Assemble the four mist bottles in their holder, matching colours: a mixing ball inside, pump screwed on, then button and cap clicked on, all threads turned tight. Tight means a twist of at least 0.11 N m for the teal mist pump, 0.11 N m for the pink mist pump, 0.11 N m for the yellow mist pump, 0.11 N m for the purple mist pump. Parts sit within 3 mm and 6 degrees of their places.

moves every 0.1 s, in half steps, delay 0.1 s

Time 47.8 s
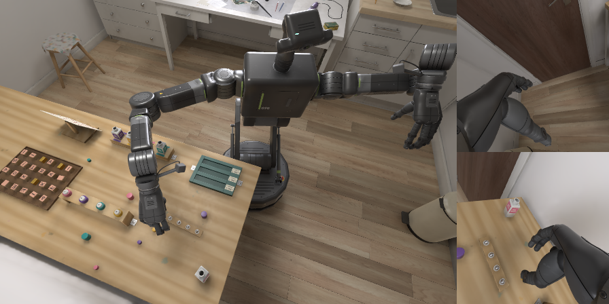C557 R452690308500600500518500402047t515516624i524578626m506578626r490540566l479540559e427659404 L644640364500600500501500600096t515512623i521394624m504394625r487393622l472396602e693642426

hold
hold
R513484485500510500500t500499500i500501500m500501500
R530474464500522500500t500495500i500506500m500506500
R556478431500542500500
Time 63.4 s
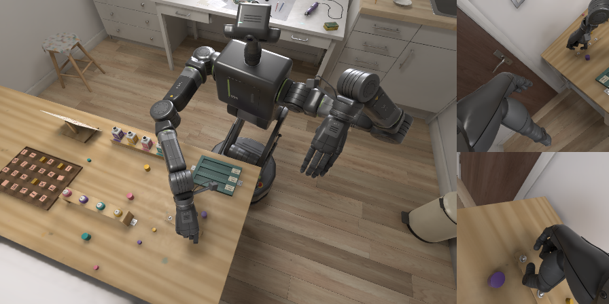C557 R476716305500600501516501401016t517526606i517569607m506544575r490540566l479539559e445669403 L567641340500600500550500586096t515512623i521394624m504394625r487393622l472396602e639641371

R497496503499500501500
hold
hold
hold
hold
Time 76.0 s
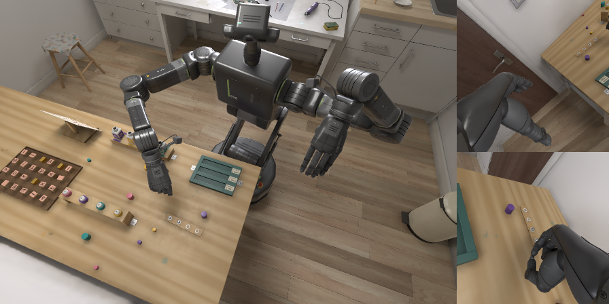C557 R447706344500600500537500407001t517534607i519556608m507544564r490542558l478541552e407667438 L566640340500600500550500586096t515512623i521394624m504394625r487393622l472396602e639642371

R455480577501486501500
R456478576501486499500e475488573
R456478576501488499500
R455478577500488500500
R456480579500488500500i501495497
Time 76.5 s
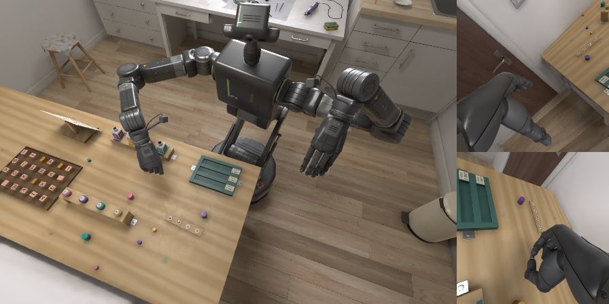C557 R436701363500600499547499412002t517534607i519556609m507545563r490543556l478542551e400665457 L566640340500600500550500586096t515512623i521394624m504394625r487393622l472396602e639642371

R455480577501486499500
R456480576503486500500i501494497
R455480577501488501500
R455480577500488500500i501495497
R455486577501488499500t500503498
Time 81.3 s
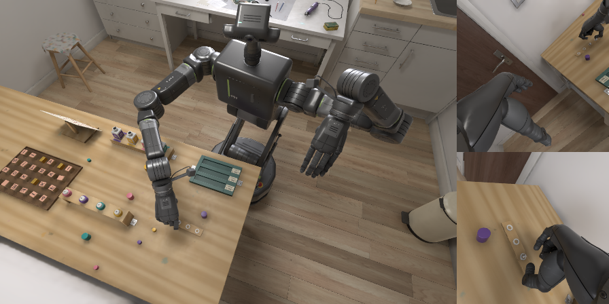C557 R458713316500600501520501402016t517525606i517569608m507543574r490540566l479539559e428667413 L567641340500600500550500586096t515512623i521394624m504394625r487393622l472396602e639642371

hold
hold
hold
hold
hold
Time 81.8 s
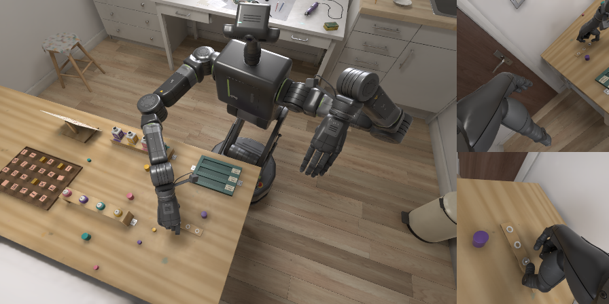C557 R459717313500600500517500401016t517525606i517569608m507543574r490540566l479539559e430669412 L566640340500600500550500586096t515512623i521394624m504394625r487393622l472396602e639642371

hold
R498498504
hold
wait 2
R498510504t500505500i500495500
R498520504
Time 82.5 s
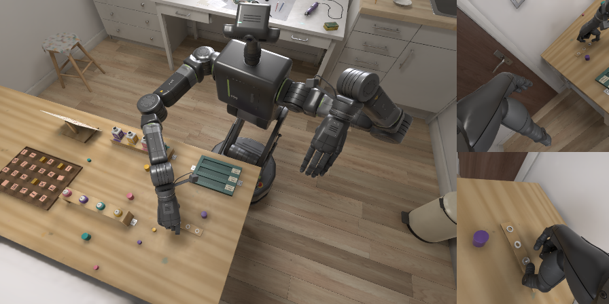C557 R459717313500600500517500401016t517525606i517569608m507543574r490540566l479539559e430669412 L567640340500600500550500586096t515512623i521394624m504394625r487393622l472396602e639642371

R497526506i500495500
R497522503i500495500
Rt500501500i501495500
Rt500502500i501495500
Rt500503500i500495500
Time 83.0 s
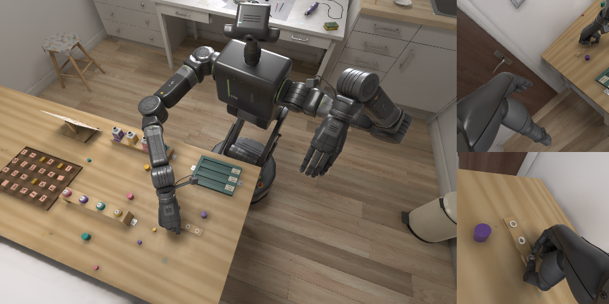C557 R458723314500600500517500401007t517531607i518561608m507543574r490540566l479539559e430672412 L566640340500600500550500586096t515512623i521394624m504394625r487393622l472396602e639642371

R500498503t500504500i500495500
Rt500504500i500495500
Rt500503500i501495500
R500498503t500500499i500498499
R500498503t501502498i501496497m500500498r500500498l500500499
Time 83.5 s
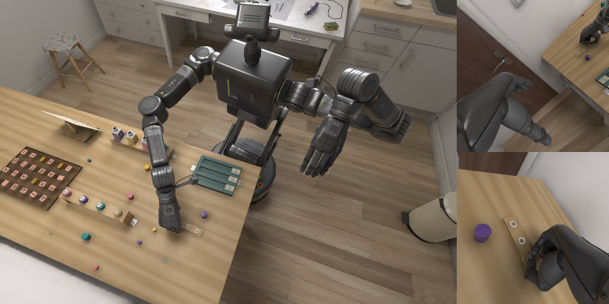C557 R458722313500600500517500401001t517534607i518556609m507543574r490540566l479539559e430672412 L567640340500600500550500586096t515512623i521394624m504394625r487393622l472396602e639642371

R500490503t501504497i501496496m500500497r500500497l501500497
R498478504t501505497i501495497m500500497
R491462514500506500500t500505497m500500497r500500497l501501497
R482454528500512500500m500500497r500500497
R468458548500520500500t500505498i501494497m500500497l500500498
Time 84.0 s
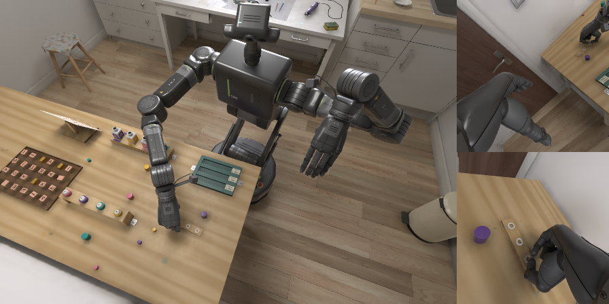C557 R458720314500600500517500401001t518534606i519556608m507544571r490540563l479539557e429670413 L566641340500600500550500586096t515512623i521394624m504394625r487393622l472396602e639642371

R458466563500526500500m500500497r500500497l500500498e444476549
R452474572500530500500
R452476572500530500500m500500497r500501497l500501498
R452480575501530499500
R450478573501530499500
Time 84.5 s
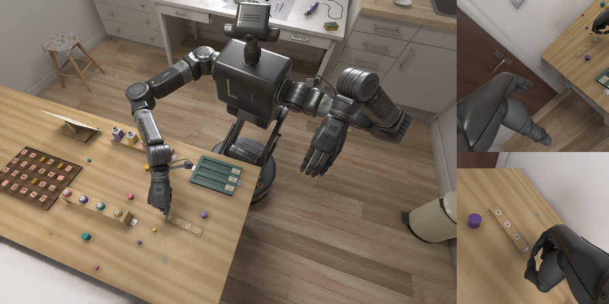C557 R448711329500600499494499400001t518534607i519556608m507544566r490540559l479540553e416665425 L566640340500600500550500586096t515512623i521394624m504394625r487393622l472396602e639642371

R450480573501532501500m500501498r499501499l500501499
R450480573501532501500e465482557
R453480573500530500500
R452480575501530499500r500501499l500501499
R453480573501530499500
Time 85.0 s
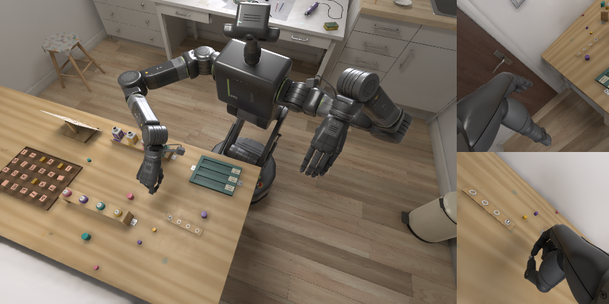C557 R437707345500600500470499405002t518534607i519556608m507545563r490542557l478541552e406662440 L566640340500600500550500586096t515512623i521394624m504394625r487393622l472396602e639642371

R450480573501532501500
R450480573501532501500
R450480573501532499500e481486559
R452480575501530499500e484484559
R452480575500530500500
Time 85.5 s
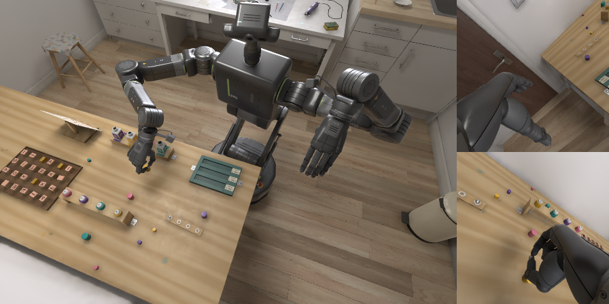C557 R424702365500600500443500418002t518534607i519556608m507545563r490542556l478542551e400660455 L566641340500600500550500586096t515512623i521394624m504394625r487393622l472396602e639642371

R452478575500532500500
R452480572500532500500
R452480572503530500500
R450480573501530501500
R453482573500532500500
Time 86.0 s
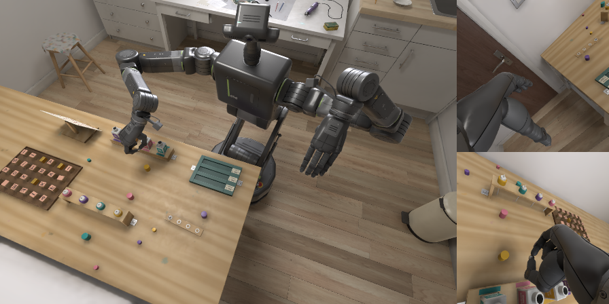C557 R413698381500600499425500434002t518534607i519556608m507545563r490542556l478542551e398658471 L566640340500600500550500586096t515512623i521394624m504394625r487393622l472396602e639642371

R453484573500532500500
R450488573501532499500e503490560
R453494570503530500500
R464510555501524501500
R476522539500516500500
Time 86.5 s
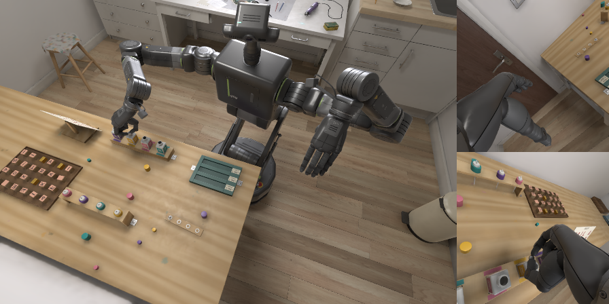C557 R400694401500600500409500459002t518534607i519555608m507545563r490542556l478542551e398657486 L566640341500600500550500586096t515512623i521394624m504394625r487393622l472396602e639642371

R487520518
hold
R500500500501500501500
hold
hold
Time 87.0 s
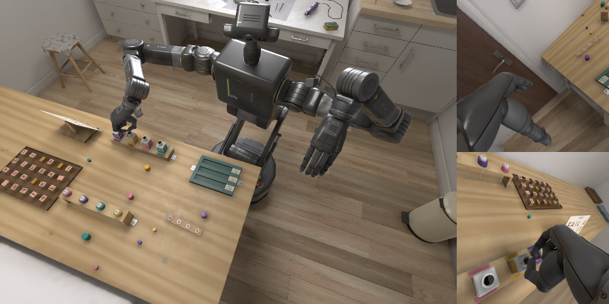C557 R397698406500600500406500466002t518534607i519555608m507545563r490542556l478542551e399658490 L566640341500600500550500586096t515512623i521394624m504394625r487393622l472396602e639642371

R501504501
R500508503
R500510503
R500508503
R501508501
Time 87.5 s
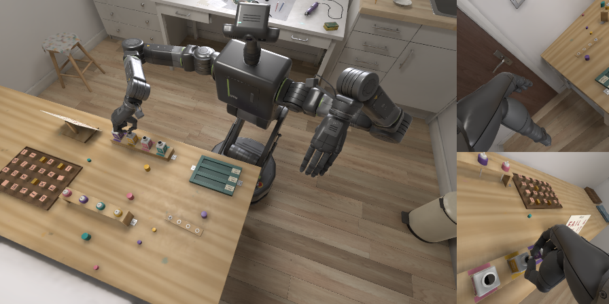C557 R397699406500600500406500466002t518534607i519555608m507545563r490542556l478542551e399658491 L566640341500600500550500586096t515512623i521394624m504394625r487393622l472396602e639642371

R500506500
R500504500
hold
hold
hold
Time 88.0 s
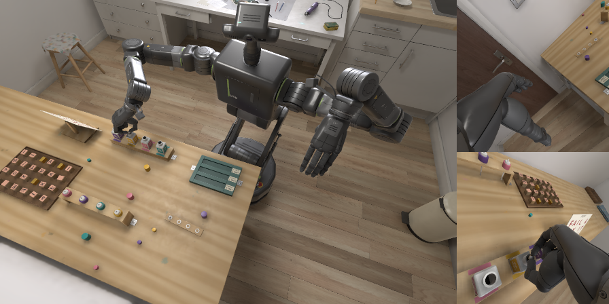C557 R397701406500600500406500466002t518534607i519555608m507545563r490542556l478542551e399659491 L566640341500600500550500586096t515512623i521394624m504394625r487393622l472396602e639642371

hold
hold
hold
R501498499
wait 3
Rt500503499i501497499
R500496503t501500500i500499500
Rt500499500i500501500
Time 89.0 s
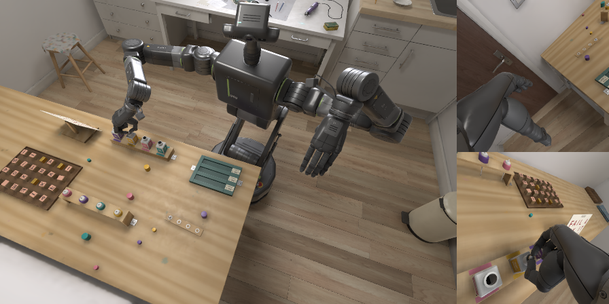C557 R397701406500600500406500466002t518534607i519556608m507545563r490542556l478542551e399659490 L566640341500600500550500586096t515512623i521394624m504394625r487393622l472396602e639642371

R501492499t500498500i500502500
R506480489t499496500i499506500m500500502r500499501l500499501
R517468474500496500500t499492500i498511500m500499506r500497503l501498504
R538476438500492500500t499492500i498511499r500498506l500499503
R559496405500488500500t500496500i499507499m499500506l501498505e494494394
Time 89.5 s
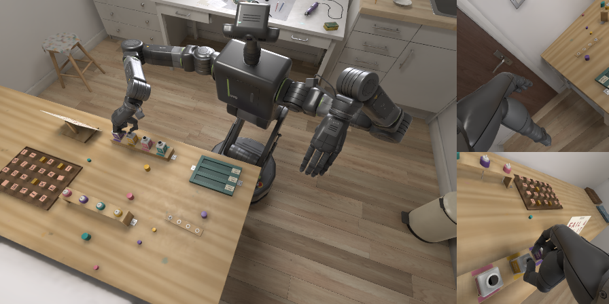C557 R398697404500600500406500465009t517529607i518562609m507544565r490541557l478541552e398658488 L566640341500600500550500586096t515512623i521394624m504394625r487393622l472396602e639642371

R570514384500488500500m499500506r500500503l500500503
R571520380500488500500r500500502l500500503
R573524381500486500500r500500502l500500502
R573522381499486499500r500500502e533506374
R573520381497486500500r500500502e541504380
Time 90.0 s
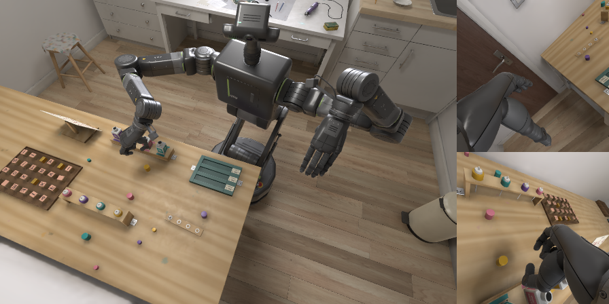C557 R414700377500600501410500455016t517525607i517569608m506544574r490540563l478540558e400659457 L566641340500600500550500586096t515512623i521394624m504394625r487393622l472396602e639642371

R573520381497486500500r500500502l501500501e550506386
R572522384499486501500e559510390
R571520385499486501500e566510398
R571520385497486500500l500499501e575510401
R570522384497486500500e581512408
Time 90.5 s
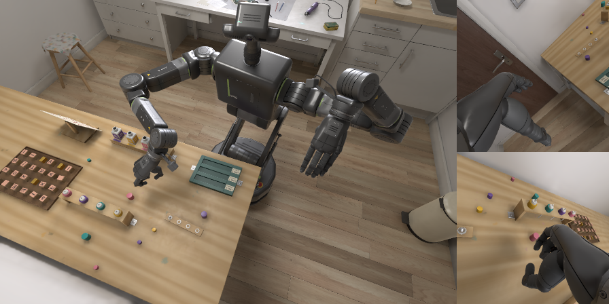C557 R432706346500600501416500445016t517525607i517569608m506544574r490540566l479540559e413660429 L567640340500600500550500586096t515512623i521394624m504394625r487393622l472396602e639642371

R567528387497486500500e590514411
R561534398497488500500e592516420
R544540427497492500500
R524538458497494500500
R506524486
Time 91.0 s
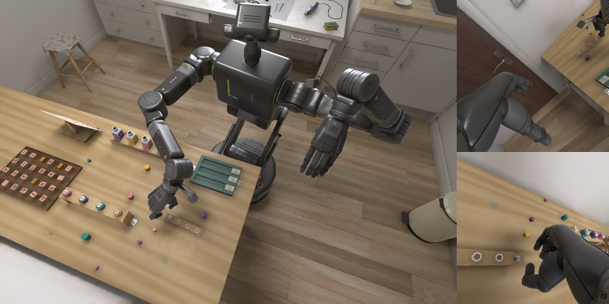C557 R448714320500600501423500437016t517525607i517569608m506544574r490540566l478539560e434664408 L567641340500600500550500586096t515512623i521394624m504394625r487393622l472396602e639642371

R499508499
R497500503500500500500
hold
hold
hold
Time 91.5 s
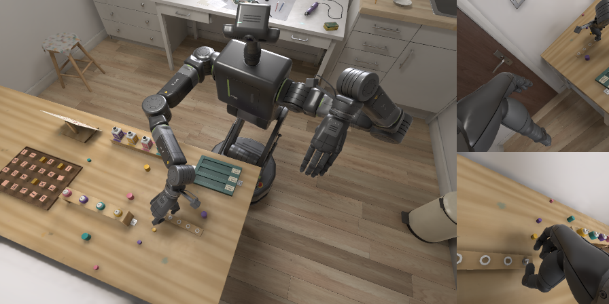C557 R449717318500600500423500436016t517525607i517569608m506544574r490540566l478539560e436666407 L566640340500600500550500586096t515512623i521394624m504394625r487393622l472396602e639642371

hold
hold
R498496504
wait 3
R498510504t500503499i500497500
R500522506t500505499i500495500
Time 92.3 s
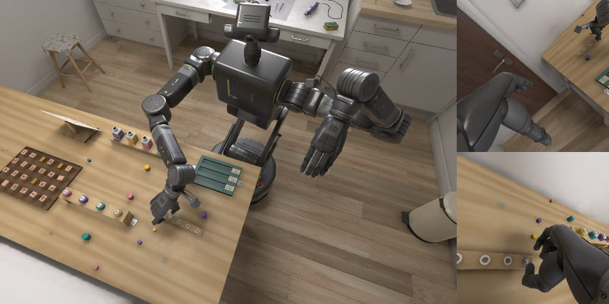C557 R449717318500600500423500436016t517525607i517569608m506544574r490540566l478539560e436666407 L567640340500600500550500586096t515512623i521394624m504394625r487393622l472396602e639642371

R500528506t500505500
R500522503i500495500
R500512503i500495500
Rt500501500i501495500
Rt500502500i501495500
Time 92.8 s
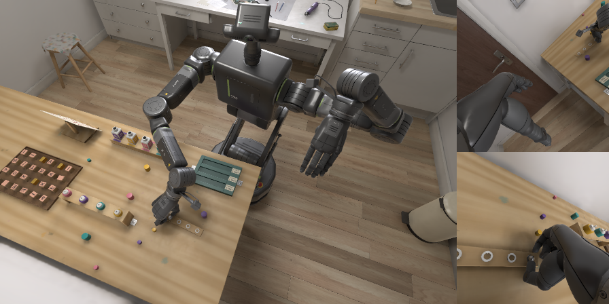C557 R449723319500600500423500436008t517530607i518562608m506543574r490540566l478539560e436669408 L566640340500600500550500586096t515512623i521394624m504394625r487393622l472396602e639642371

Rt500503500i501495500
Rt500504500i500495500
Rt500504500i500495500
Rt500502500
Rt501501498i501497498l500500499
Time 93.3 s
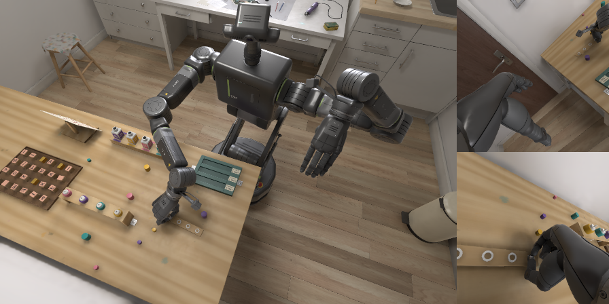C557 R449723319500600500423500436001t517534607i518556609m506543574r490540566l478539560e436669408 L567640340500600500550500586096t515512623i521394624m504394625r487393622l472396602e639642371

R500490503t501503497i501495496m500500497r500500497l501500497
R498480504
R491464514499502499500t500505497i501494497m500500497r500500497l501501497
R482456525500506500500m500500497r500500497l501501497
R467458544500510500500m500500497e459476527
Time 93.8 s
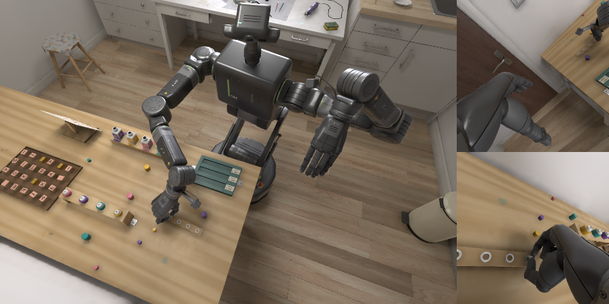C557 R449719319500600500423500436001t518534607i519556608m506544571r490540563l479539557e435667408 L567641340500600500550500586096t515512623i521394624m504394625r487393622l472396602e639642371

R457466559500512500500t500505498m500500497r500500497l500500498e448480538
R448476570500514500500e442486546
R449478569500514500500m500500497r500501497l500500498
R448480570500514500500
R448480570500514500500m500500497r500501498l500501498
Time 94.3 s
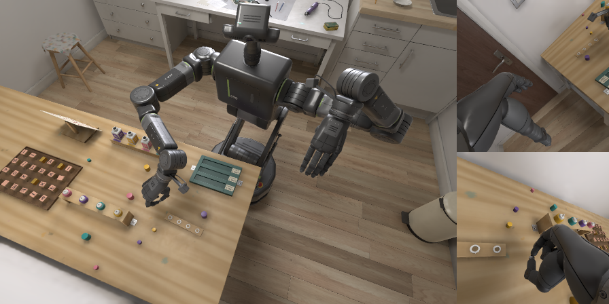C557 R439712333500600500417500444001t518534607i519555609m506544567r490540559l479540553e422663418 L566640340500600500550500586096t515512623i521394624m504394625r487393622l472396602e639642371

R448482570501516499500
R449482569501516499500e460488554
R449482572501514499500m500501499r500501499l500501499
R451480570500514500500
R449482572501514501500
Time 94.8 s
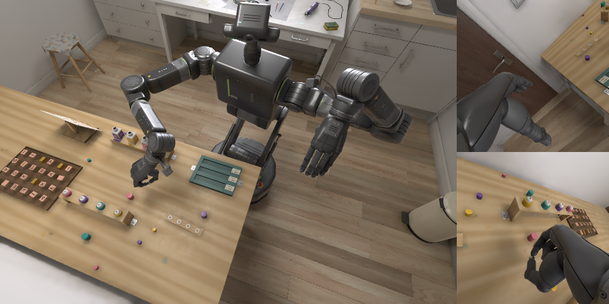C557 R427708348500600499411500455001t518534607i519555609m506544564r490541557l478541552e411661432 L566640340500600500550500586096t515512623i521394624m504394625r487393622l472396602e639642371

R449482569501514501500r499502499
R449482569500514500500
R448482570501516499500e474488560
R448480570501516499500
R449480569500514500500
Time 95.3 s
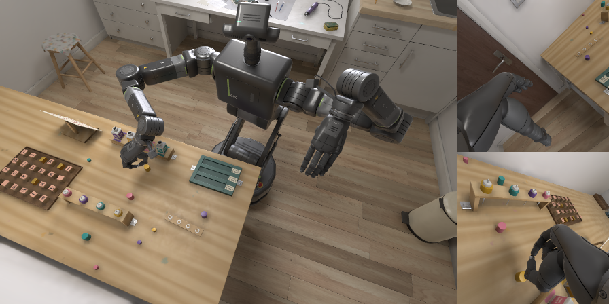C557 R413703367500600500406500467002t518534607i519555609m506545563r490543556l478542551e403660447 L566641340500600500550500586096t515512623i521394624m504394625r487393622l472396602e639642371

R448482570500514500500
R449482569500514500500
R451482570500514500500
R451480570500514500500
R449482569500516500500e493488566
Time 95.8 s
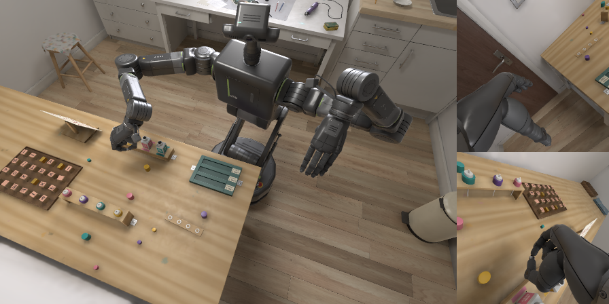C557 R400699384500600499402500479002t518534607i519555609m506545563r490543556l478542551e398659464 L566640340500600500550500586096t515512623i521394624m504394625r487393622l472396602e639642371

R449482569500516500500
R448482570503514500500
R451484570503514500500
R449488569500514500500
R451496567500514500500
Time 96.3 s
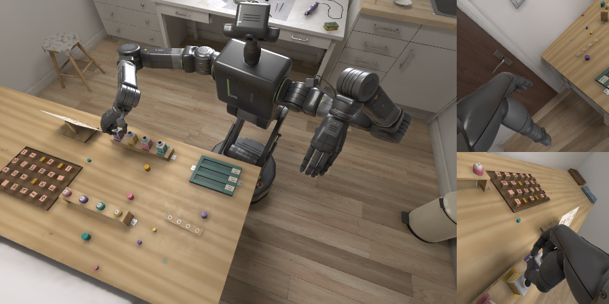C557 R389695400500600500400500490002t518534607i519555609m506545563r490543556l478542551e397657481 L566640341500600500550500586096t515512623i521394624m504394625r487393622l472396602e639642371

R460512554500512500500
R475522534500508500500
R490520515
R497508506
hold
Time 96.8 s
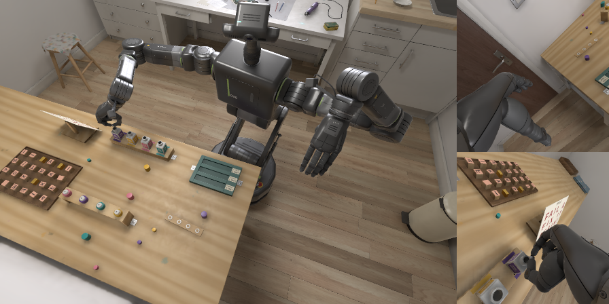C557 R379698413500600500400500500002t518534607i519555609m506545563r490543556l478542551e399658491 L566640341500600500550500586096t515512623i521394624m504394625r487393622l472396602e639642371

hold
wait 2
R501498499
hold
R501498499
hold
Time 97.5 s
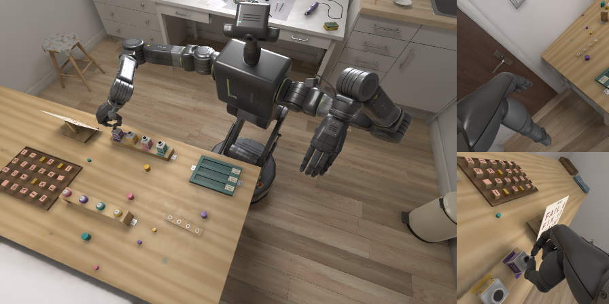C557 R379698412500600500400500500002t518534607i519555609m506545563r490543556l478542551e399658491 L566640341500600500550500586096t515512623i521394624m504394625r487393622l472396602e639642371

hold
R500506500
R500510500
R500514500
R501512501
hold
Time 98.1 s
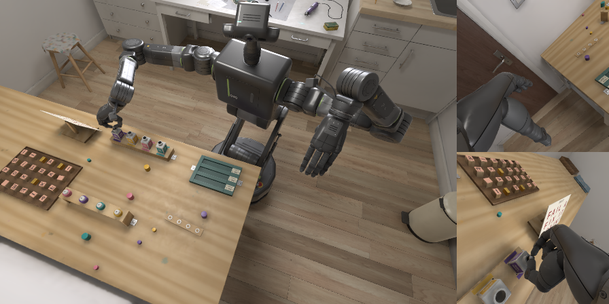C557 R379700412500600500400500500002t518534607i519555609m506545563r490543556l478542551e399659491 L566640341500600500550500586096t515512623i521394624m504394625r487393622l472396602e639642371

hold
hold
R500498500t499504498i501495497
R500496500t500501499i501498499
Rt500499500i500501500
R500492500t501498500
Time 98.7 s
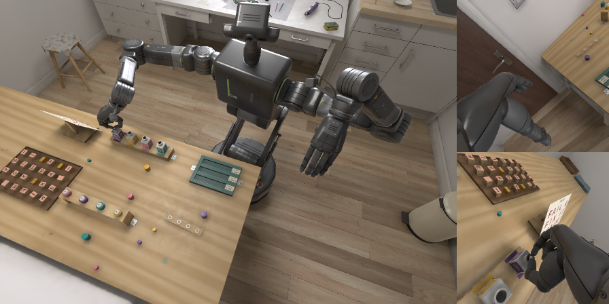C557 R379701412500600500400500500002t517534607i519556609m506545563r490543556l478542551e399659491 L566640341500600500550500586096t515512623i521394624m504394625r487393622l472396602e639642371

R501476501t500497500i499502500
R501456501t500494500i499509500m500499505r500499502l500499501
R501448501t500493501i499510499m500500506r500498506l501498505
R500454500t500497500i499508499m500500506r500499504l500499504
R500472500m500500506r500497504l500499503
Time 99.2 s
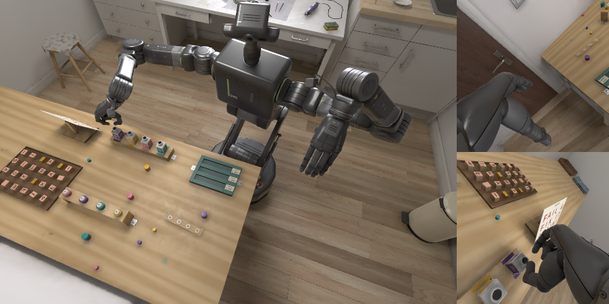C557 R380694412500600500400500500011t518527607i518563608m506544567r490542558l478540552e399658491 L566640341500600500550500586096t515512623i521394624m504394625r487393622l472396602e639642371

Rm500499505r500498504l501498503
hold
Rm500500502l501499502
Rr500501502l500500501
Rt500500501i500501502m500500501
Rt500494509i499509511m500501510
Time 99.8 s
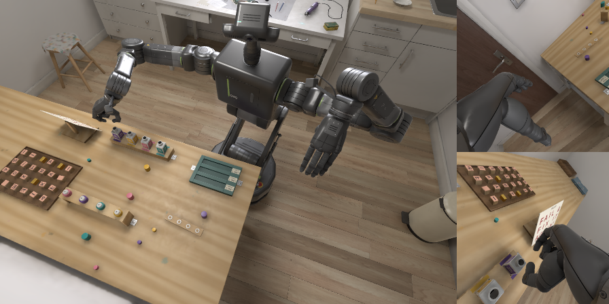C557 R379691412500600500400500500013t518527607i517567608m506543574r490539564l479538558e398657490 L566640341500600500550500586096t515512623i521394624m504394625r487393622l472396602e639642371

Rt500480517i501522517m498514535
Rt499469515i503532513m499537547l501501501
Rt500471507i506527504m500557537
Rt498480500i506512500m502543516
Ri504505499m502526502l500500501
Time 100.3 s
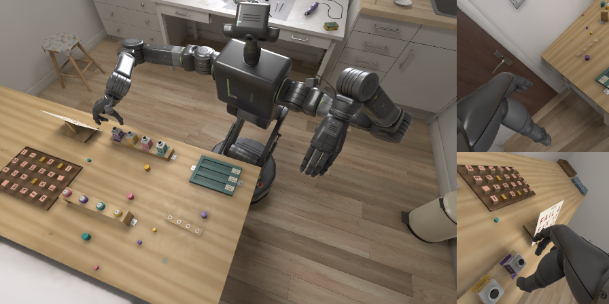C557 R380691412500600500400500500065t517502624i519597626m504566618r490540566l479539559e398657490 L566640341500600500550500586096t515512623i521394624m504394625r487393622l472396602e639642371

Rm501512500
Rm500507500
Ri500501500
R503490492500496500500t499504501i500491501m500493499e499492493
R508476476500490500500t499510501i500485501m500488499e498484480
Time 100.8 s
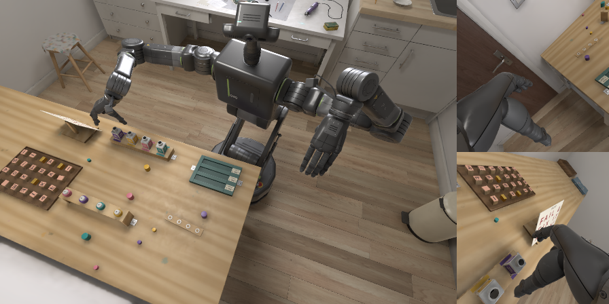C557 R380691412500600500400500500096t516488623i524606624m506606626r490540566l479539560e398657490 L566640341500600500550500586096t515512623i521394624m504394625r487393622l472396602e639642371

R516470444500480500500t500512501i500487501m500489500
R526476408499466501500t500512500i500489500m500488500
R534490381500456500500t500511500i500489500m500488500
R536496371500452500500t500512500i500490500m500488500
R536500368500450500500t500512500i500496500m500490500
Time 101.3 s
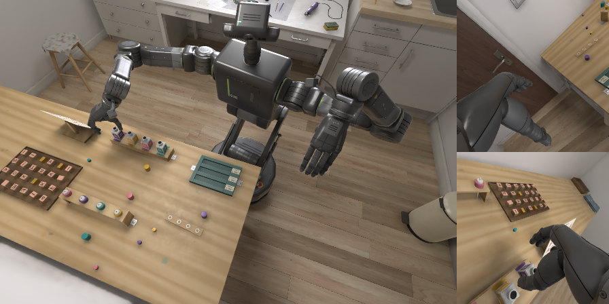C557 R384686396500600500402500479068t515504624i523585626m506588625r490540566l479539560e397655478 L566640341500600500550500586096t515512623i521394624m504394625r487393622l472396602e639642371

R536500371499452501500t500504500i500495500m500495500
R537500373499452501500t500503500m500496500e516494411
R538500370499450501500t500499500i500499500m500499500e522494409
R538500370497450500500t500506499i500498499m500497499r500500499l500500499e528496409
R536500371497452500500t500501500i500499500m500499500r500500501l500501500
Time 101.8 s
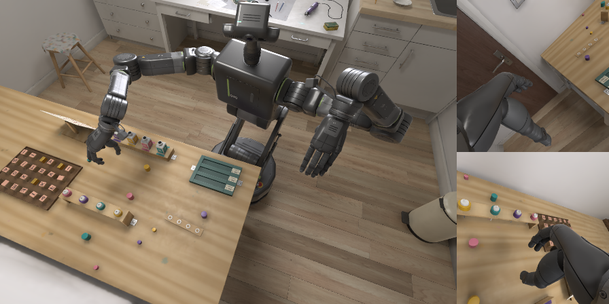C557 R392686366500600501417501444049t515514625i523578626m506578625r490540566l479539560e401654454 L566640340500600500550500586096t515512623i521394624m504394625r487393622l472396602e639642371

R536500371497452500500t500503500i500498500m500498500r500500501
R537504373499452501500t500499500i500501500m500501500l501500500
R535516375497452500500m500501500
R531532387497456500500i500501500
R523546416497468500500
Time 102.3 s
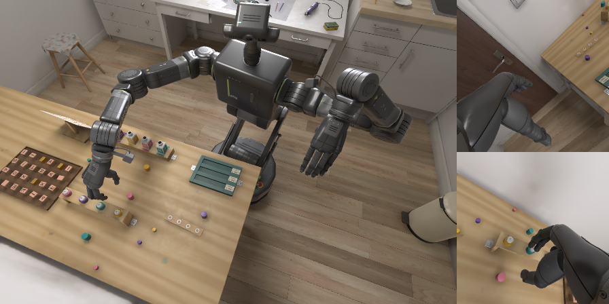C557 R402687333500600501448501415046t515516624i523577625m506577625r490540566l479539559e413654429 L566640340500600500550500586096t515512623i521394624m504394625r487393622l472396602e639642371

R512550454499482501500t500501500
R501540486
hold
R498504504497500500500
hold
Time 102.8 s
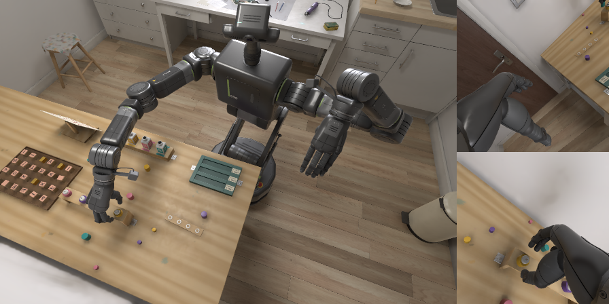C557 R406698318500600501465501406046t515516624i523577625m506577625r490540566l479539559e422659418 L566640340500600500550500586096t515512623i521394624m504394625r487393622l472396602e639642371

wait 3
R498498504
hold
R498498504
hold
hold
R500512503t500505500i500495500m500496500
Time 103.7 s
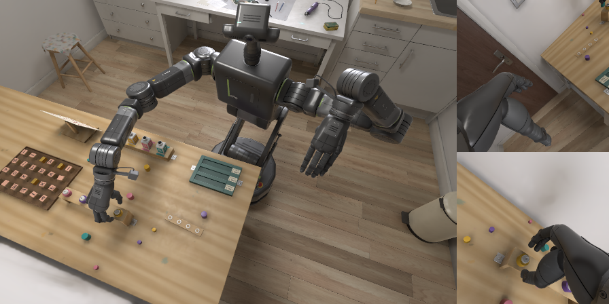C557 R405698318500600500465500406046t515517624i523577625m506577625r490540566l479539559e421659419 L567640340500600500550500586096t515512623i521394624m504394625r487393622l472396602e639642371

R501526504
R501532504i500495500m500496500
R500524503t500504500i500495500m500496500
R500514503i500495500m500496500
Rt500503500i500495500m500496500
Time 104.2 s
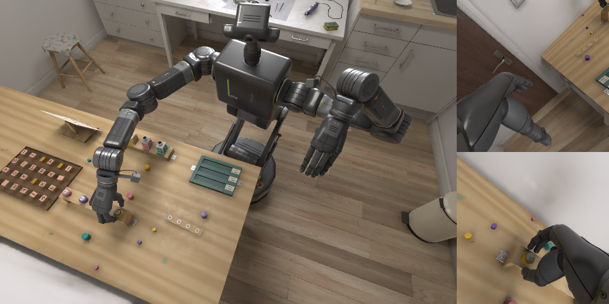C557 R406704318500600500465500406036t515522624i523571625m506572625r490540566l479539559e421662419 L566640340500600500550500586096t515512623i521394624m504394625r487393622l472396602e639642371

Rt500504500i500495500m500496500
Ri500495500m500496500
Rt500504500i500495500m500496500
R500494503t500504500i500499500m500496500e500490497
R500472503t500499500m500496500
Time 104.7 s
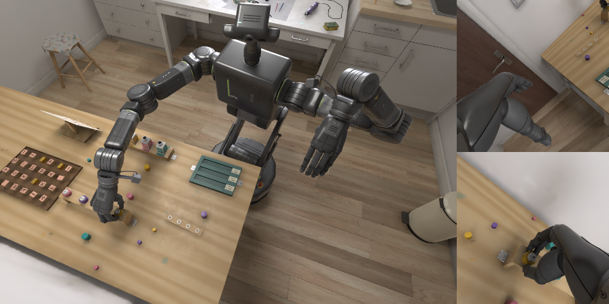C557 R406705318500600500465500406025t515526624i524565626m506567625r490540566l479539559e421663420 L567640340500600500550500586096t515512623i521394624m504394625r487393622l472396602e639642371

R500446503t500499500m500496500
R500426503t500505499i500496499m500499500r500500499
R500418503t501514497i499493498m500498499r500500497l500500498
R498410510500496500500m500498498l500500497
R498408524500488500500t501514497i499493498m500495498r500500497
